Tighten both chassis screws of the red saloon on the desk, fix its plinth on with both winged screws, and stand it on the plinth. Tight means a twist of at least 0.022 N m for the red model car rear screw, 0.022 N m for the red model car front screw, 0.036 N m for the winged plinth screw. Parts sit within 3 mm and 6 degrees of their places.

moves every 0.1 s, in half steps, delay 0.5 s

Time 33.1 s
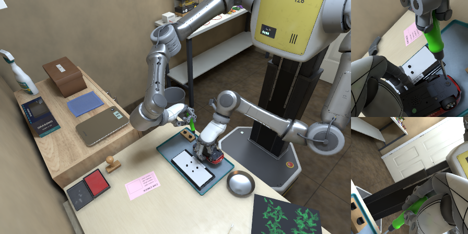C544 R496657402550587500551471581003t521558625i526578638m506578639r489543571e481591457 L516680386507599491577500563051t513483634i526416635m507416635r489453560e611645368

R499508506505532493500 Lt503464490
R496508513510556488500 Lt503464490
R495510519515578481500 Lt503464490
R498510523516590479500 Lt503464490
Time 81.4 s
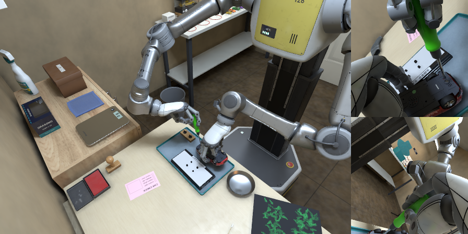C544 R499656401552582478583456534002t521560623i527579638m505579639r489543571e474598478 L520679382509599488579500561051t513483634i526416636m507415635r489454560e612640359

Lt503463490
Lt503463490
Lt503463490
Lt503463490
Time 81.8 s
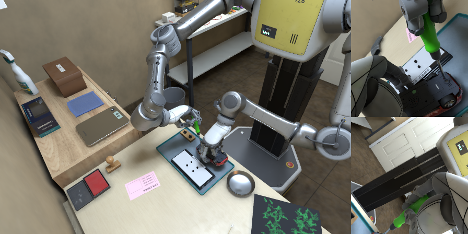C544 R501655397549587498556471578002t521560623i527579638m505579639r489543571e482590455 L520679382509599489579500561051t513483634i526416636m507415635r489454560e612640359

R505502503498500500500 Lt503463490
R505506503 Lt503463490
R503508504 Lt503463490
R502508502 Lt503463490
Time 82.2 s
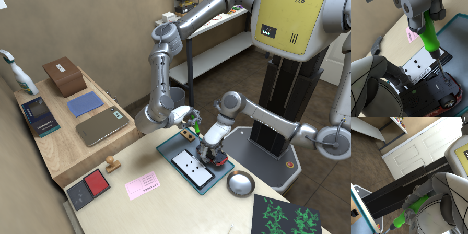C544 R501655397547588501552472581002t521560623i527579638m505579639r489543571e482588453 L520679382509599489579500561051t513483634i526416636m507415635r489454560e612640359

R504508499 Lt503463490
R504508501500502500500 Lt503463490
R499506506504522497500 Lt503463490
R496508511506546491500 Lt503463490
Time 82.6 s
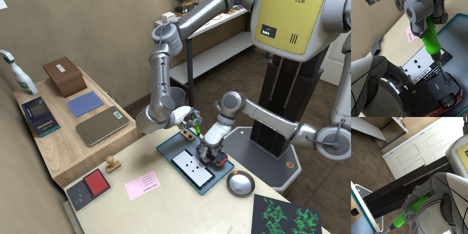C544 R501656397547588500552472581002t521560623i527579638m505579639r489543571e482588453 L520679382509599489579500561051t513483634i526416636m507415635r489454560e612640359

R493510516512568486500e469524573 Lt503463490
R493510520515584481500e460526603 Lt503463490
R496510523514592479500e457528630 Lt503463490
R500510524514596479500e463528649 Lt503463490
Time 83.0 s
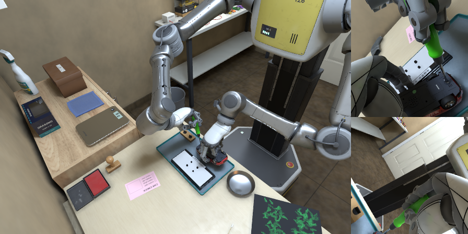C544 R501658397547588499556471578002t521561623i527580638m505579639r489543571e482590454 L520679382508599489579500561051t513483634i526416636m507415635r489454560e612639359

R505508526514596479500e475532659 Lt503463490m498518496
R509508525516596479500e494542666 Lt503463490
R512508522516594479500e512546665 Lt503463490
R516506519514592479500 Lt503463490
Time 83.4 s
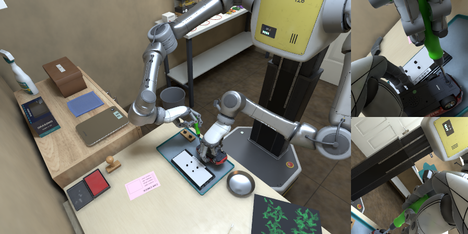C544 R500659400551584482581459542002t521561623i527580638m505579639r489543571e477593467 L520679382509599488579500561051t513483634i526416636m507415635r489454560e612640359

R517504515511578482500 Lt503463490
R514502510508560486500 Lt503463490
R509502504504534491500 Lt503463490
Lt503463490
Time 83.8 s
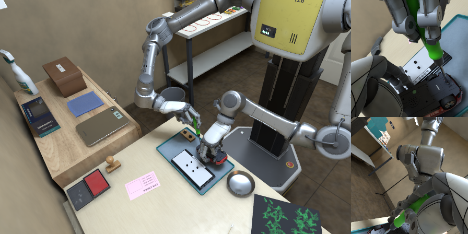C544 R500660403543581460582446479002t521561623i527580638m505579639r489543571e471598499 L520679382509599488579500561051t513483634i526416636m506415635r489454560e612640359

Lt503463490
Lt503463490m500518495
Lt503463490
R504496501500500502500 Lt503463490
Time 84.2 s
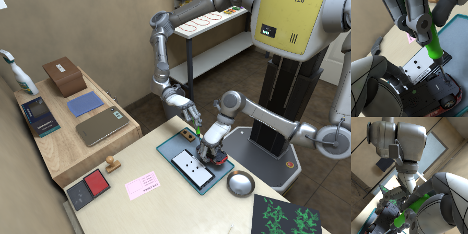C544 R502660406528580448554442439002t521561623i527580638m505579639r489543571e473599525 L520679382509599488579500561051t513483634i526416636m506415635r489454560e612640359

R502490502500498502500 Lt503463490
R498488500497482505500e497500482 Lt503463490
R493486495494460509500e496510456 Lt503463490
R488488488488436514500e493516416 Lt503463490
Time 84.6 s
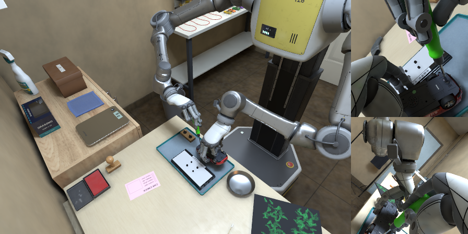C544 R502660406528580447553441439002t521561623i527580638m505579639r489543571e474600525 L520679382509599488579500561051t513483634i526416636m506415635r489454560e612639359

R487492484487416519500e492512377 Lt503463490
R490492479486406521500e496504346 Lt503463490
R494492477486404521500e506492332 Lt503463490
R500494476486404521500e517482328 Lt503463490
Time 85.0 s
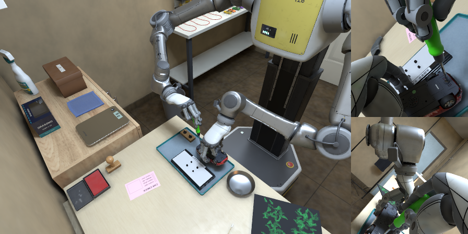C544 R501658406532580449563442448002t521560623i527579638m505579639r489543571e473600522 L520679382509599488579500561051t513483634i526416636m506415635r489454560e612639359

R504492477486404521500e528472330 Lt503463490
R508492478486404523500e540466340 Lt503463490
R510490480486406523500e544456355 Lt502463490
R511492484488420521500e538452387 Lt502463490
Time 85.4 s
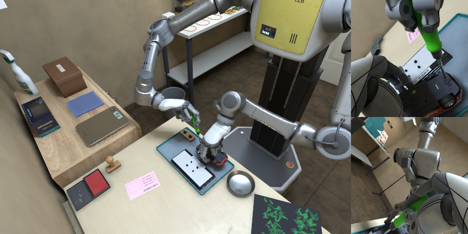C544 R499657403547580463585448494002t521560623i527579638m505579639r489543571e472601503 L520679382509599488579500561051t513483634i526416636m507415635r489454560e612640359

R508494488491440516500e529456417 Lt502463490
R505496495496466509500e520472452 Lt502463490
Lt502463490
R501498504 Lt502463490
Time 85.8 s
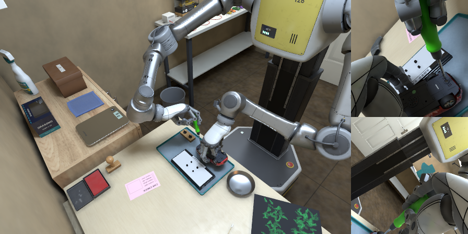C544 R500656399551585490570465562002t521560623i527579638m505579639r489543571e478595464 L520679382509599489579500561051t513483634i526416636m507415635r489454560e612639359

Lt502463490
Lt502463490
Lt502463490
R502500502 Lt502463490
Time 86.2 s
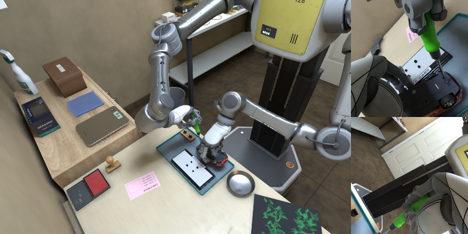C544 R501655398547588500552473581002t521560623i527579638m505579639r489543571e482588454 L520680382509599489579500561051t513483634i526416636m507415636r489454560e612640359

R502504500500498502500 Lt502463490
R504508497 Lt502463490
R504508497 Lt502463490
R504510499 Lt502463490
R504512499 Lt502463490
R502512502502510498500 Lt502463490
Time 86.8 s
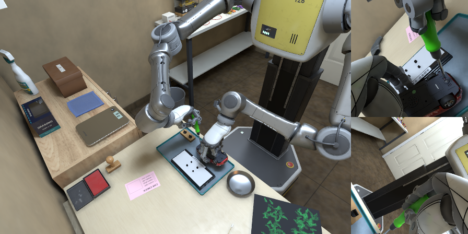C544 R501655398547588500552473581002t521560623i527579638m505579639r489543571e482588454 L520679382509599489579500561051t513483634i526416636m507415636r489454560e612640359

R499510504505528493500 Lt502463490
R496512511508548490500 Lt502463490
R495512515512566486500e468522571 Lt502463490
R495512519511576484500e461526595 Lt502463490
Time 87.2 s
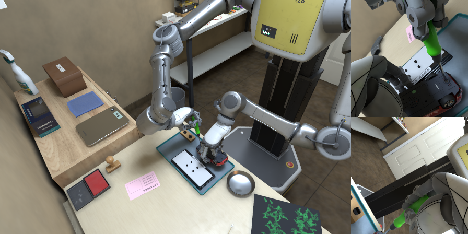C544 R501657397546589501551473581002t521561623i527580638m505579639r489543571e484590452 L520679382509599489579500561051t513483634i526416636m507415635r489454560e612640359

R497512519513580483500e462528613 Lt502463490
R502512520513580483500e466528622 Lt502463490
R504512520513580483500e473524629 Lt502463490
R508512519513580483500e484526635 Lt502463490
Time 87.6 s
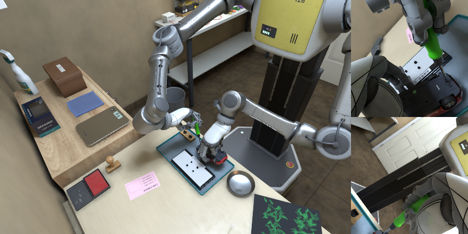C544 R501658398549587496564468570002t521561623i527580638m505579639r489543571e482592457 L520679382508599488579500561051t513483634i526416636m507415635r489454560e612640359

R510510519513580483500e498536641 Lt502463490
R513510518511580482500e507532639 Lt502463490
R515510517511580482500e516528629 Lt502463490
R517508513511572484500e518514607 Lt502463490
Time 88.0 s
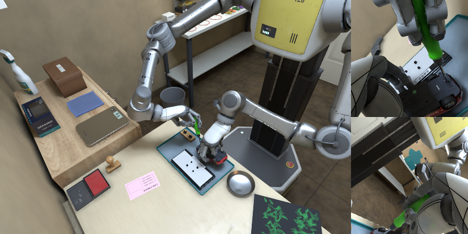C544 R500659400551583476586454525002t521561623i527580638m505579639r489543571e473596478 L520679382509599488579500561051t513483634i526416636m507415635r489454560e612639359

R516506509510558488500 Lt502463490
R513506504507540493500 Lt502463490
Lt502463490
Lt502463490
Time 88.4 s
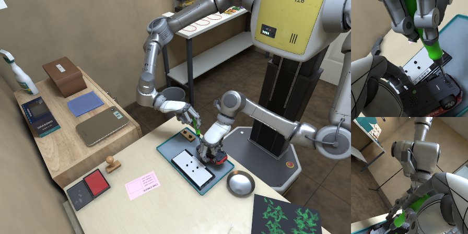C544 R500660404540580456575444466002t521561623i527580638m505579639r489543571e472601513 L520679382509599488579500561051t513483634i526416636m507415635r489454560e612639359

R504506499 Lt502463490
Lt502463490
R504502501 Lt502463490
R502492502 Lt502463490
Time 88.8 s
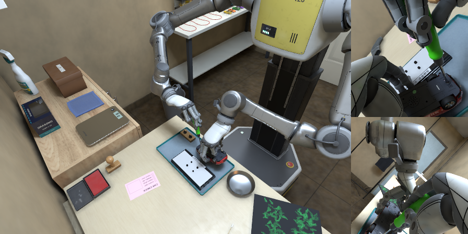C544 R502660405529581448555442440002t521561623i527580638m505579639r489543571e473599523 L520679382509599488579500561051t513483634i526416636m507415635r489454560e612639359

R498486500498490502500 Lt502463490
R495484497495472505500 Lt502463490
R491488494492448512500e495514440 Lt502463490
R488490488487426517500e491512396 Lt502463490
R488492482485410519500e494508359 Lt502463490
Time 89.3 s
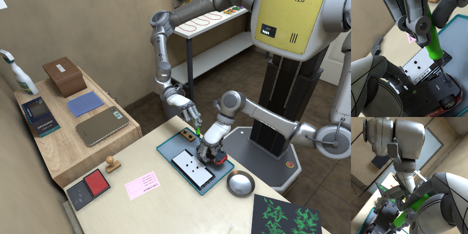C544 R502660406528580448553442439002t521561623i527580638m505579639r489543571e473599525 L520679382509599488579500561051t513483634i526416636m507415635r489454560e612639359

R492492477485404519500e502498335 Lt502463490
R498492476486404521500e511484327 Lt501463490
R502492475484404523500e523474327 Lt501463490
R506492477484404523500e534466333 Lt501463490
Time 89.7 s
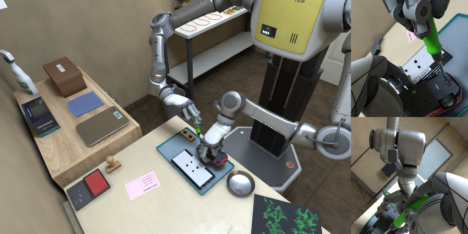C544 R500657405537580453570443458002t521561623i527579638m505579639r489543571e472601514 L520679382509599488579500561051t513483634i526416636m507415635r489454560e612640359

R508492478486404523500e545462345 Lt501463490
R511492482488414521500e543452368 Lt501463490
R512492486489430516500e534446400 Lt501463490
R507492493492452512500e524454432 Lt501463490
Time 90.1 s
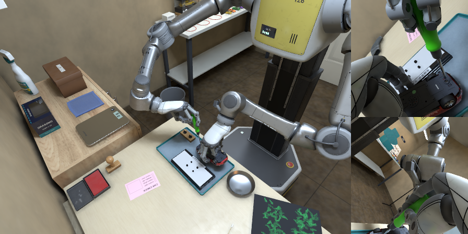C544 R499657402550581470586450511002t521561623i527579638m505579639r489543571e473601490 L520679382509599488579500561051t513484634i526416636m507415635r489454560e612640359

R504496499497476507500 Lt501463490
R500498502 Lt501463490
R500500502500500502500 Lt501463490
R500498502 Lt501463490
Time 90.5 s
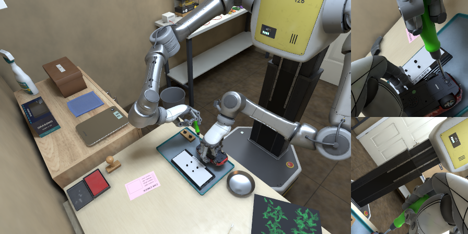C544 R500656398550586493566467567002t521561623i527579638m505579639r489543571e480593461 L520679382509599489579500561051t513483634i526416636m507415635r489454560e612640359

Lt501463490
R503500504 Lt501463490
R505506503 Lt501463490
R504510501498502500500 Lt501463490
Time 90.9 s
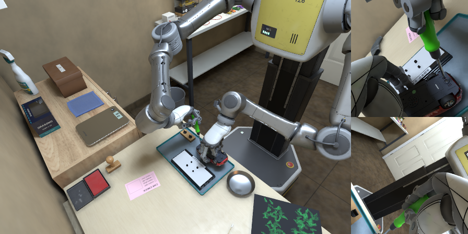C544 R501655397547588501551472581002t521561623i527579638m505579639r489543571e482587453 L520679382509599489579500561051t513483634i526416636m507415635r489454560e612640359

R504510501 Lt501463490
R504510499 Lt501463490
R504512499 Lt501463490
R502512502502510498500 Lt501463490
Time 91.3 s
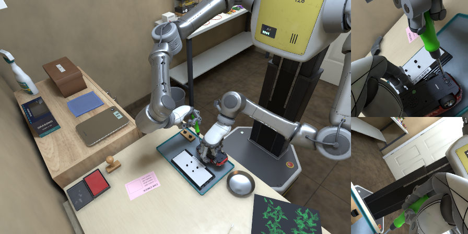C544 R501656397546589501551472581002t521561623i527579638m505579639r489543571e482588453 L520679382509599489579500561051t513483634i526416636m507415635r489454560e612640359

R499512504505530493500 Lt501463490
R496514509508552488500e480520544 Lt501463490
R495514515512570486500e465522576 Lt501463490
R497514519513582483500e458530605 Lt501463490
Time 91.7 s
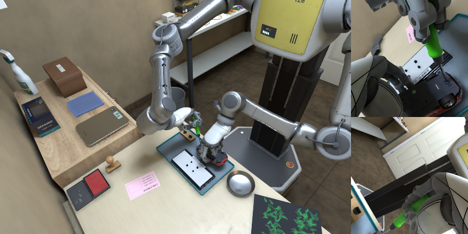C544 R501658397546589500552473581002t521561623i527580638m505579639r489543571e483589453 L520679382509599489579500561051t513483634i526416636m507415635r489454560e612639359

R500514520513586481500e458528626 Lt501463490
R502514522513586481500 Lt501463490
R506514521513586481500 Lt501463490
R510514521515586481500e493542650 Lt501463490
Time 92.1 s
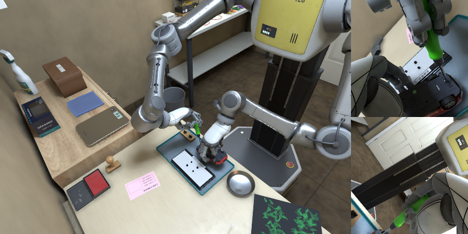C544 R500659398550586490573464559002t521561623i527580638m505579639r489543571e479591462 L520679382508599488579500561051t513483634i526416636m507415635r489454560e612639359

R514514520515586481500e510550651 Lt501463490
R513512516511578482500e516538631 Lt501463490
R514510512508564486500e514518597 Lt501463490
R511508506506542491500 Lt501463490
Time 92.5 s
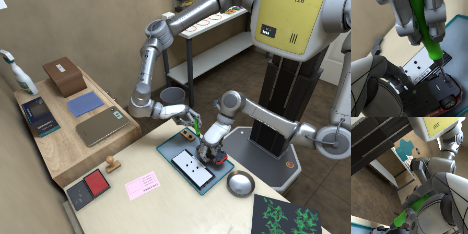C544 R500659401549582471587452512002t521561623i527580638m505579639r489543571e472595481 L520679382509599488579500561051t513483634i526416636m507415635r489454560e612640359

R509508502503520495500 Lt501463490
Lt501463490
Lt501463490
Lt501463490
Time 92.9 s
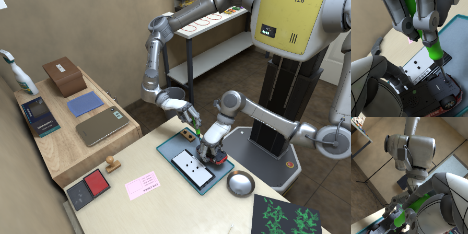C544 R501660405536580452570443457002t521561623i527580638m505579639r489543571e472601516 L520679382509599488579501561051t513483634i526416636m507415635r489454560e612640359

R506502499 Lt501463490
R504494499 Lt501463490
R502488502 Lt501463490
R500484502 Lt501463490
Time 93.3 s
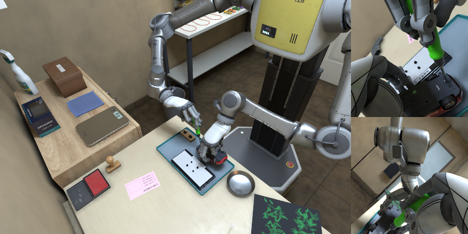C544 R501660405534580450564441451002t521561623i527580638m505579639r489543571e473601519 L520679382509599488579500561051t513483634i526416636m507415635r489454560e612640359

R501482504 Lt501463490
R501486504 Lt500463490
R500492502 Lt500463490
Lt500463490
R502498500 Lt500463490
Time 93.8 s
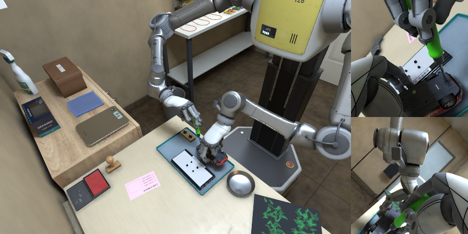C544 R501659405534580450564442450002t521561623i527579638m505579639r489543571e472600520 L520679382509599488579500561051t513483634i526416636m507415635r489454560e612640359

Lt500463490
Lt500463490
R502490498 Lt500463490
R498476490498496500500 Lt500463490
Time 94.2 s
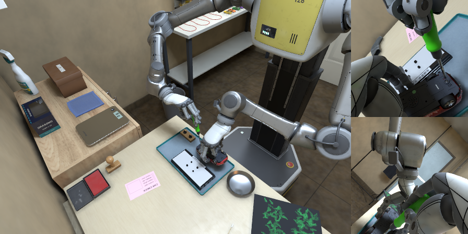C544 R501657406534580450564442450002t521561623i527579638m505579639r489543571e472599521 L520679382509599488579500561051t513483634i526416636m507415635r489454560e612640359

R491470471494486501500 L502502500502500502500t500463490
R480476449488476502500e498516425 L505502495507500507500t500463490
R473482430484470503500e503524394 L508504490514498512500t500463490
R471482420482464503500e509522370 L510506488517498515500t500463490
R473482422482464503500e519524362 L510506490517498517500t500463490
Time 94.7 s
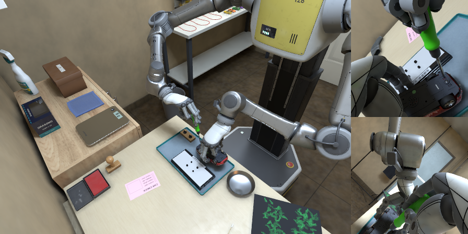C544 R500655405534580450565442451002t521561623i527579638m505579639r489543571e472598520 L520679382509599488579500561051t513483634i526416636m507415635r489454560e612640359

R477482429484468503500e529520369 L510506490517498515500t500463490
R482490444486476503500 L509506492515498514500t500463490
R486498460490482502500 L507504495512498510500t500463490
R494502477494490501500 L506502497507498507500t500463490
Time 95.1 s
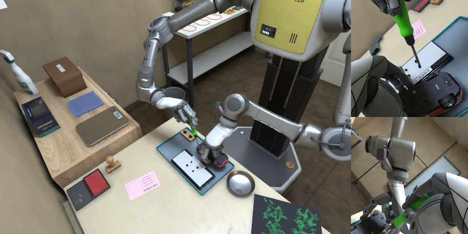C544 R495650392544575450574438472002t521561623i527579638m505579639r489543571e472602501 L521680381502600497579500562051t513484634i526416636m507415635r489454560e618640357

R498500490 L504502499t500463490
Lt500463490
L502500502500500500500t500463490
Lt500463490
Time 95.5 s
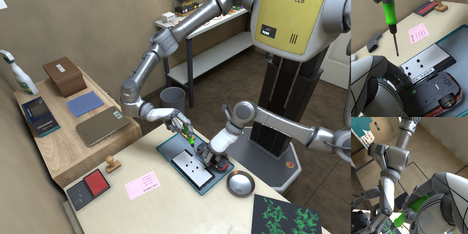C544 R491648380553570452578437493002t521561623i527579638m505579639r489543571e477604478 L522682379493599508578501563051t513483634i526416636m507415635r489454560e627641356

Lt500463490
Lt499481497i499509499m500509498
Lt500499500i500501500m500501500
Lt500501500i500499500m500499500
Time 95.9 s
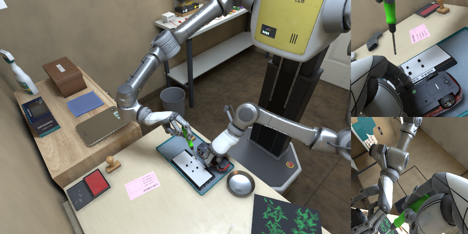C544 R491648378553570452578437495002t521561623i527579638m505579639r489543571e478604475 L522682379491599509578501563051t513483634i526416636m507415635r489454560e628641356

hold
Lt500500499i500499500m500499500
Li500499500
Lt499504500i500495500m500496500r500500501
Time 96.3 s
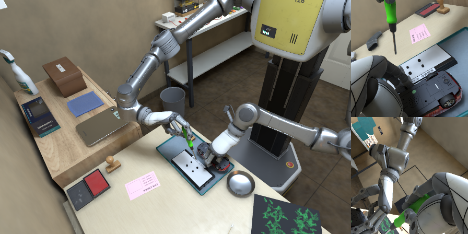C544 R491648378553570452578437495002t521561623i527579638m505579639r489543571e478604475 L522682379491599510578501563052t513484634i526416636m507415636r489454560e628641356

Lt499506500i499494499m500494499r500502505
Lt499504501i499496500r500501506
Lt500500501i499500500m500499500r500501506
L502484500t500498500m500502500r500501506
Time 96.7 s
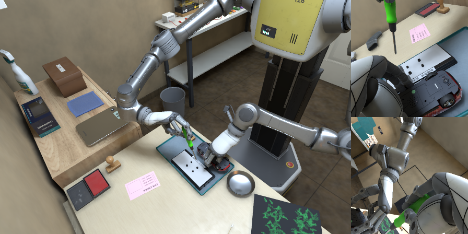C544 R491648378553570452578437495002t521561623i527579638m505579639r489543571e478604475 L522682379491599509578501563057t513486633i526413636m507413636r489454560e628641356

L505458495r500501505
L500432488510500508500
L490418477524500520500e520476468
L478420469538500532500
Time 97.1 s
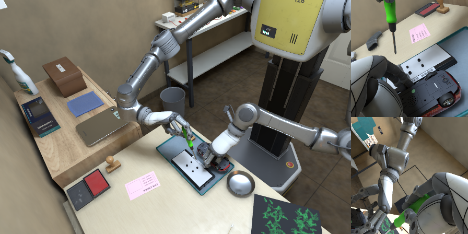C544 R491648378553570452578437495002t521561623i527579638m505579639r489543571e478604475 L522682379491599509578501563067t512491634i525408635m507407635r489455565e628641356

L469432465550502540500
L463442464555502545500
L462448462557500544500
L463452466555498543500
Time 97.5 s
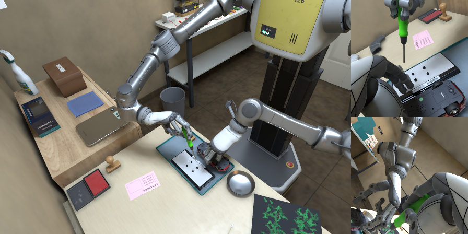C544 R490648378553570452578437495002t521561623i527579638m505579639r489543571e478604475 L522672378487598514578501563063t512489634i525409635m507409635r489456571e629640354

L466456470548498540500
L471464475539498534500
L478474482531498527500e501492492
L488484490521500516500e497492492
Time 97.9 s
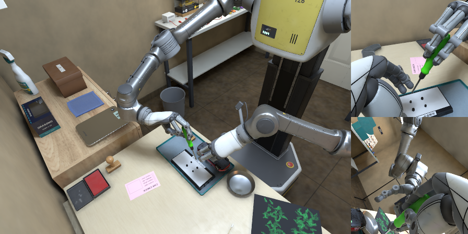C544 R491648378553570452578438495002t521561623i527579638m505579639r489543571e478604475 L514658372463581546578500562063t512489634i525409635m507409635r489456571e638636350

L495492497e497498496
Le496502501
hold
L502498502
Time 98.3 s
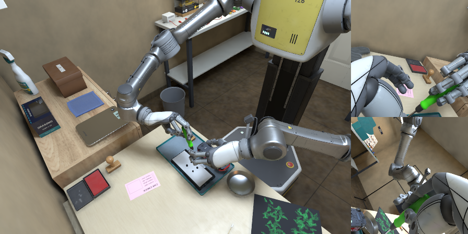C544 R491648378553570452578438495002t521561623i527579638m505579639r489543571e478604475 L505648366445548569578500563063t512489634i525409635m507409635r489456571e642635349

hold
hold
Lt499502501i499497501m500506499
Lt499509501i497490501m499523489
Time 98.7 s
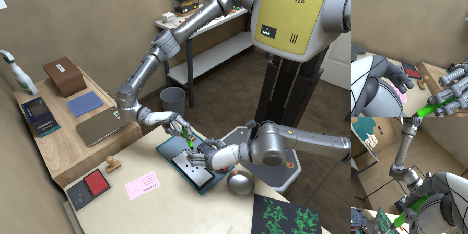C544 R491648378553570452578438495002t521561623i527579638m505579639r489543571e478604475 L505647366444543571578499562063t512489634i525409635m507409635r489456571e642635348

Lt497516501i493483500m499536469
Lt497518499i493483498m500535454
Li494489498m502518461
Lm501506477
Lm500501491
Lt500501500i500499500
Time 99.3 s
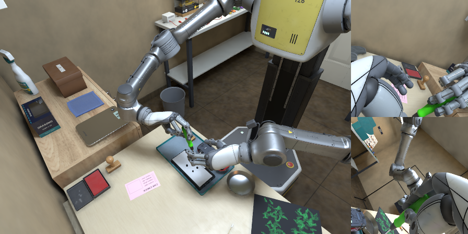C544 R491648378553570452578438495002t521561623i527579638m505579639r489543571e478604475 L505647366444543571578500562064t511494635i523402637m506426628r489456571e642635349

hold
hold
L496502509500500502500t500498501i500506502
L489506516t501494501i500510502
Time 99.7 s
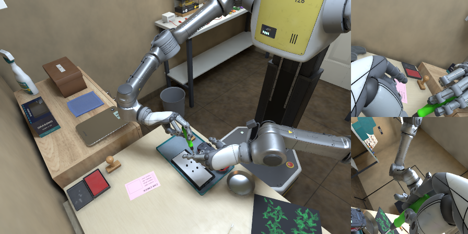C544 R491648378553570452578438495002t521561623i527579638m505579639r489543571e478604475 L505647366444543571578499562073t509509633i516388634m507452583r489456571e642635349

L484510523498500502500t501491501i500512501
L482510526499500504500t502490500i500510500
L480512526t502490500i500508499
L481512528t502491498i500509495
